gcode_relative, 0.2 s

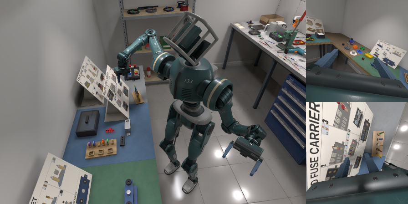R 223 -499 240, 5 -21 -98, -98 17 -9, 46. L 272 482 310, 99 11 -7, 11 -99 5, 110. Base. Camera 799 581 1029, -48 -59 -65, -76 65 -4

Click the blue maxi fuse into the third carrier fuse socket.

T1 G91 G1 X38.1 Y41.8 Z7.5 A2.0 B-2.4 C5.5 S45.7
